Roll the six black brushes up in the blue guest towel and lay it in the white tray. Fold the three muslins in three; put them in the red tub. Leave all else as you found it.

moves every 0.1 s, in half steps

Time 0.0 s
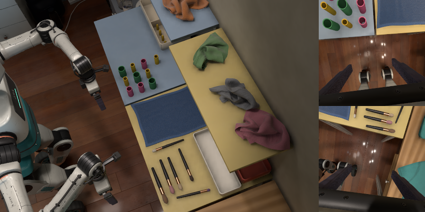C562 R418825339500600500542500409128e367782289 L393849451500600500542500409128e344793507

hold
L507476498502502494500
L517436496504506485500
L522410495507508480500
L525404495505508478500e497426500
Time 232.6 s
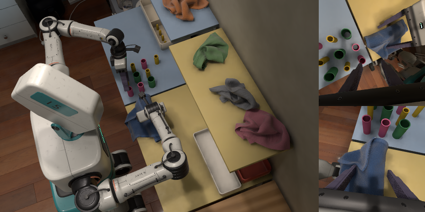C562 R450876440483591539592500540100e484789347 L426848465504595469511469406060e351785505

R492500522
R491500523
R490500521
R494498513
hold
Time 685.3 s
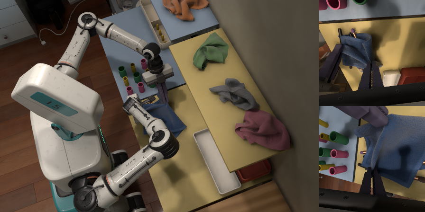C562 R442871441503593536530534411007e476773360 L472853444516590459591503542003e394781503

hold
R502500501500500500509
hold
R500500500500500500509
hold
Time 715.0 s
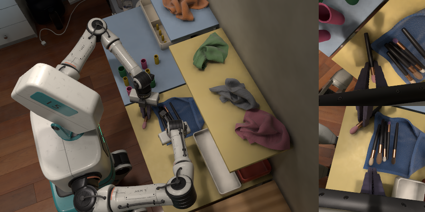C562 R478868402491597522591499542002e489772319 L447877437496599483597500477015e401788501

R492518491 L501474498500498500500
R498524496 L504464498500496500500
R498528499 L504464498500494500500
R497528500 L506468500500494500500
R499526502 L507474498500494500500
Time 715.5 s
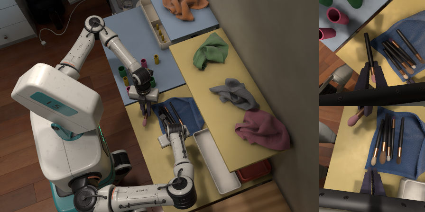C562 R477875401490597522591500542004e490776319 L448868437497599483598500481015e400784501

R499516504 L513482498500492500500
R498504506 L517488496500490500500e507488498
R497500510 L522492495500486497500e510490495
R494500513 L528494495501484496500e514494493
R494500513 L534494494502482494500
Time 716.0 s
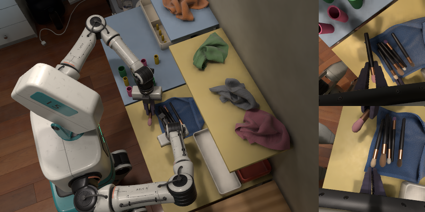C562 R476876404490597522591500542004e490777322 L454865436501599484600498493015e403782500

R496500515 L539494494501480493500
R495500512 L545496494501478493500
R496498507 L549496495501476493500
R501494496 L548498496501476493500
R507488485500500500504 L549498497501478493500
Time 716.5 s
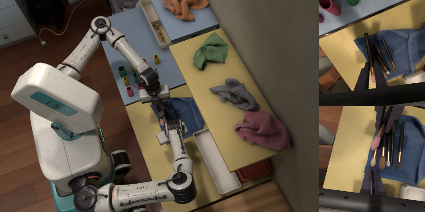C562 R476876405490597522591500542004e490777324 L467864434510598486599492515015e408782497

R507480482 L549500497502478494500
R504474485500500500510 L550502500502480494500
R498466487e497476482 L554504504500480494500e523498483
R495462488500500500506e495470485 L560508506498480496500
R493464489 L559512508500480494500
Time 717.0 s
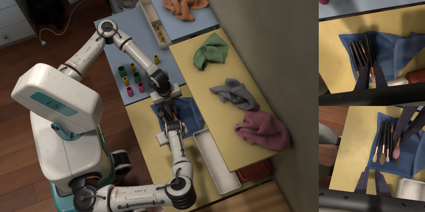C562 R476867401491597522591499541020e489772318 L482866435517598489593488534015e416782492

R492470494 L553516506500484494500
R494484498 L543516508500488497500
L535516509498492499500
R500500500 L523518507499496502500
L513520506497500503500
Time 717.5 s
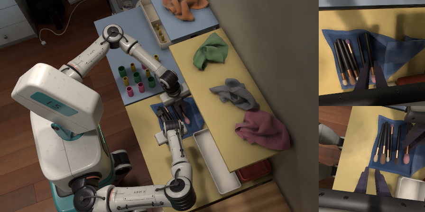C562 R475864401490597522591500542020e489769317 L491871437518598489590488542015e421785488

L507522504495500509500
L506524502494500513500
R500500500 L504522501494500513500
L498520499495500512510
L497512500498500506508
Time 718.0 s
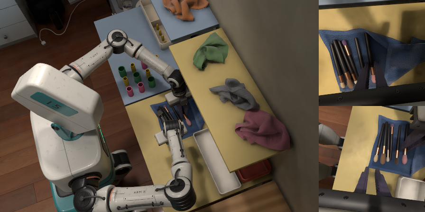C562 R475864401490597522591500542020e489769317 L492876437507598484591500542015e425790485

hold
hold
hold
hold
hold
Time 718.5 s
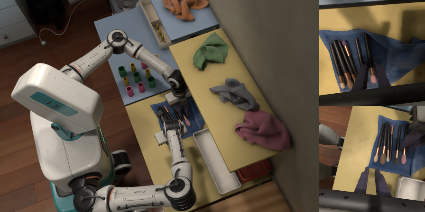C562 R475864401490597522591500542020e488769317 L492877437508598484591500542023e425790485

hold
hold
L500498500
L500492500500500497500
L500486500498500496500
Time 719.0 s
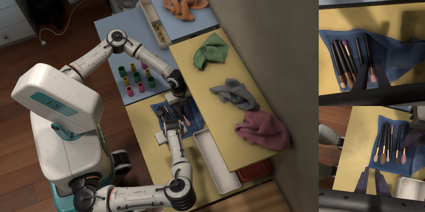C562 R475864401490597522591500542020e489769317 L492876437509598484591499542023e424790485

L500480500498500493500
L500478500498500490503
L502480501496500489500
L503482503496502489507
L510486506496502489500
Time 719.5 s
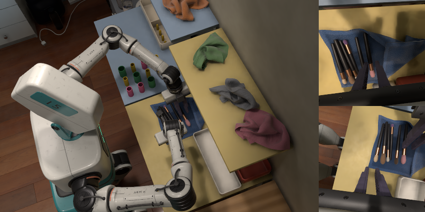C562 R475864401490597522591500542020e489769317 L493870438518597481591491541028e420788490

L517492511498502487513
L527496515499504489500
L534498519499506492500
L535502517498508496500
L530508515497506503500
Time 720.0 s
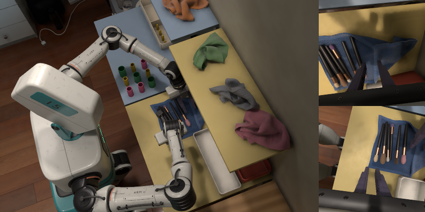C562 R475864401490597522591500541020e489769317 L501870442524595479592485537036e419789490

L524516512496504507500
L518520510496504507500
L512520508498502509500
L506520502498500509500
L503518500499500507500
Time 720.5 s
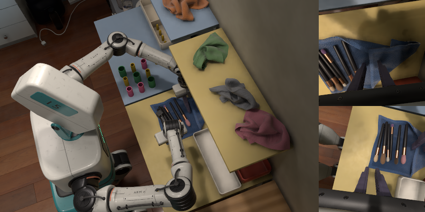C562 R475864401490597522591500542020e488769317 L504875444515596475593494535036e424793485

L500514500500500506500
L500508500
hold
hold
L502504501502500501495
L503502503500500503490
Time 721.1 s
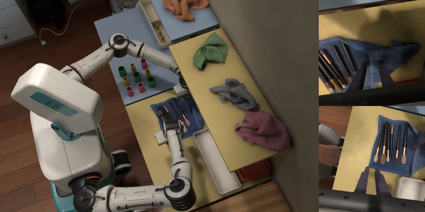C562 R475864401490597522591500542020e488769317 L504876444513596476593496535036e426794484

L504502501
L504504501500500500496
L506502502
L506502502500500500495
L506502502
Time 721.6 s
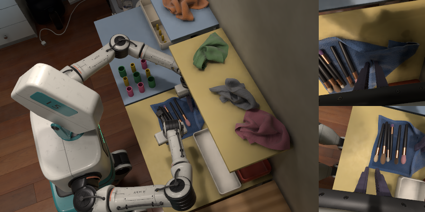C562 R475864401490597522591500542020e489769317 L506876445513596476594496535017e427795482

L503502503500500500496
L503502503
L506502502500500500496
L506502502
L506502502500500500497
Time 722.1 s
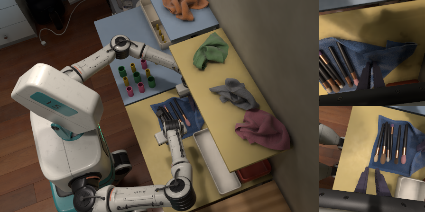C562 R475864401490597522591500542020e489769317 L507876445513596476594496535008e428795482

L506502502
hold
L505502504
L506502502
L504502501500500500490
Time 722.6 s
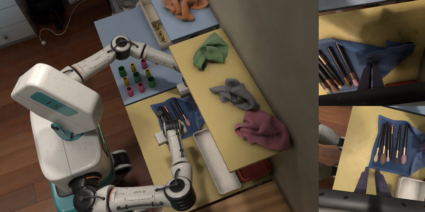C562 R475864401490597522591500542020e489769317 L508876445513596476594497535005e428795481

L502502501
hold
hold
hold
R497502500504500501500 L503500503502500494500
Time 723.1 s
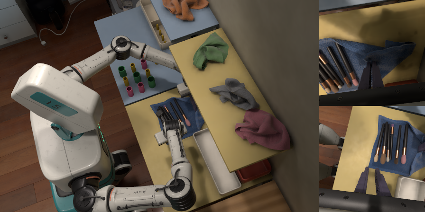C562 R475864401490597522591500542020e489769317 L508876445513596476594497535004e428795481

R494504500509500502503 L505494504505500488500
R494506500512502502500 L506490502507500485500
R494508500512502502504 L504488501507500485500e484480518
R492508501513502503500 L506486500509502484500
R490508499516502503500 L506482500508502481500
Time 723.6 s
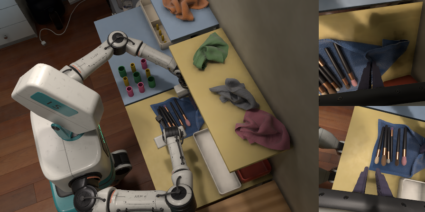C562 R474866401489595530591498540024e489773311 L509874446523595481593484534004e424791485

R490508499516502503500 L507482498508504481500
R490508499516502503500 L507482498508504481500
R490508499514502502500 L507484498508504481500
R492506501514502502503 L507484498510504479500
R493504502512502502500e498508480 L511482496512506479500
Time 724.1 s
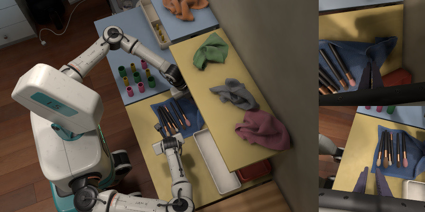C562 R471868401488589544592494538024e489777302 L511869445540591488589465529004e420788489

R493504499509502502500 L515480495512508479500
L519480493515512479500
R500502500 L522480493518514479500
L526478491520516480500
L528482492520516483500
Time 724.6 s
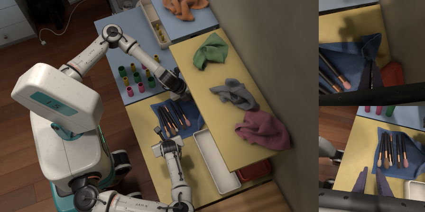C562 R470868401487586549593493537027e488778301 L516863443557582496582443511004e420786489

L529486491520516486500
L529488491520518488500
L531492492519518490500
L531498492518518494500
L531504492518518497500
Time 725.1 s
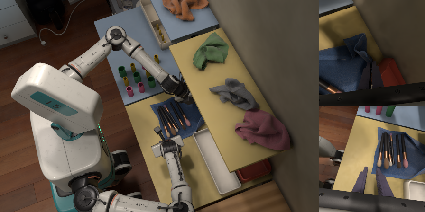C562 R470868401487586549593493537027e488778301 L524861441565576500576436487004e425785485

L533506492518520497500
L534510494517520499500
L535512496517520499500
L532514496516520500500
L529514493514518502500
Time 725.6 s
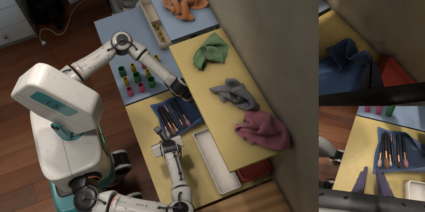C562 R470868401487586549593493537027e488778301 L533863439566576500571439465004e431785478

L527516496512518505500
L523520498509516505500
L520522498509514505500
L518524497509514505500
L517522499508514506500
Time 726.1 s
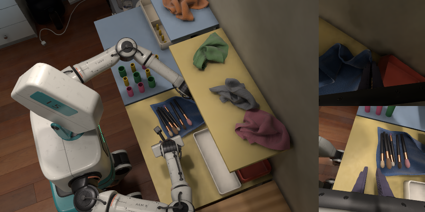C562 R470868401487586549593493537027e488778301 L540869439561579498567447448004e436788471

L514520499505510507516
L507512498502506504500
hold
hold
hold
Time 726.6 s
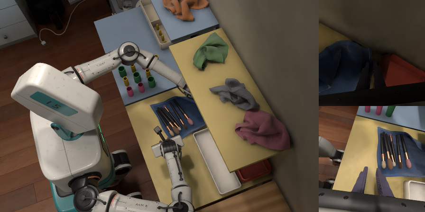C562 R470868401487586549593493537027e488778301 L541872438559581496565450443020e438790469

hold
hold
hold
hold
hold
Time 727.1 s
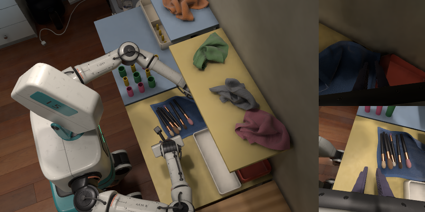C562 R470868401487586549593493537027e488778301 L541872438559581496565450443020e438790469

hold
hold
L493486505500498497500
L485474508498494496503
L478468510498492496500e485466524
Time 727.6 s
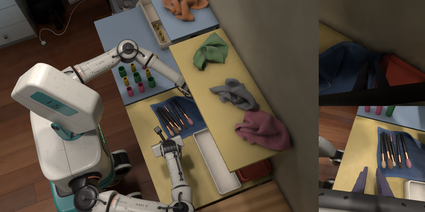C562 R470868401487586549593493537027e488778301 L540869439560580497566449445020e436788471

L474472512497492497500
L473476514494490498500
L469482515491488498504
L464486514490484499500
L463486516489482501500
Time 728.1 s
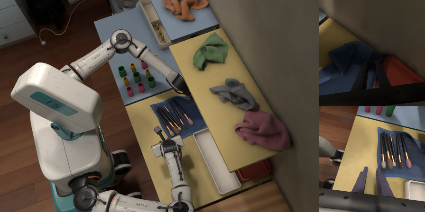C562 R470868401487586549593493537027e488778301 L532863443562578499570444456024e430782479

L460488516486482501500
L457490516485480503500
L457494516483478504500
L456494515482476506503
L454496514482476506500
